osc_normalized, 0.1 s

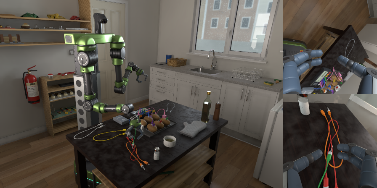R 541 -325 814, 31 -69 -66, -68 -64 35, 34, tips 0 -26 129, 12 25 130, -12 25 131. L 215 562 985, 41 2 -91, 88 25 40, 35, tips 0 26 129, 12 -25 130, -12 -25 130. Base. Camera 1040 -1378 1549, -38 87 -32, 91 41 2

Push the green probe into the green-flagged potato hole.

[-0.014, -0.010, -0.040, -0.001, 0.001, -0.014, 0.59, 0.000, 0.016, 0.000, 0.000, -0.016, 0.000, 0.000, -0.016, 0.000, 0.000, 0.000, 0.000, 0.000, 0.000, 0.000, 0.45, 0.000, 0.000, 0.000, 0.000, 0.000, 0.000, 0.000, 0.000, 0.000, 0.000, 0.000, 0.000]
